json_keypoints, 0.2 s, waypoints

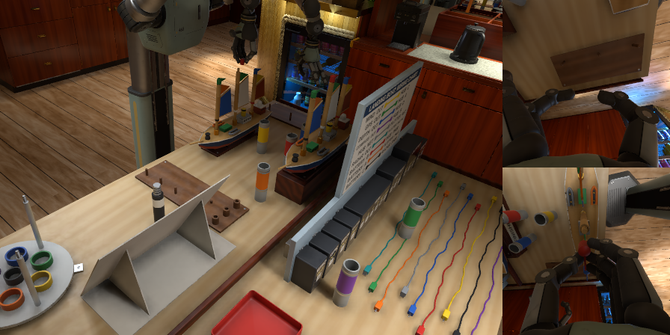R 404 20 1188, -3 -1 -100, -99 11 3, 0, tips 0 -11 145, 23 11 147, 0 6 146, -23 5 147. L 582 293 1069, 0 -1 -100, -91 43 0, 32, tips 0 26 129, 23 -103 129, 0 -24 131, -23 -103 129. Base. Camera 1187 -1312 1726, -38 72 -57, 86 51 7
{"right": {"points": [407.7, 20.9, 1307.8, 413.9, 19.0, 1187.6, 394.0, 21.2, 1188.2], "thumb": [0.0, -11.3, 144.6], "index": [23.0, 10.6, 146.7], "middle": [0.0, 5.5, 146.5], "ring": [-23.0, 5.1, 146.9]}, "left": {"points": [582.1, 293.7, 1189.0, 558.5, 304.1, 1069.0, 605.4, 282.1, 1069.0], "thumb": [0.0, 25.6, 129.2], "index": [23.0, -102.6, 128.9], "middle": [0.0, -23.9, 130.7], "ring": [-23.0, -102.6, 129.2]}, "base": [0.0, 0.0, 0.000]}

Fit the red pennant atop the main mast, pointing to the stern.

{"right": {"points": [407.7, 19.1, 1307.5, 413.2, 18.0, 1187.3, 393.3, 20.2, 1188.0], "thumb": [0.0, -5.4, 142.6], "index": [23.0, 5.9, 144.7], "middle": [0.0, 1.6, 144.6], "ring": [-23.0, 2.6, 146.0]}, "left": {"points": [581.5, 293.4, 1189.2, 558.0, 304.0, 1069.1, 604.9, 281.9, 1069.2], "thumb": [0.0, 25.9, 129.5], "middle": [0.0, -23.8, 130.5], "ring": [-23.0, -102.7, 129.4]}, "base": [-0.1, -0.1, 0.000]}
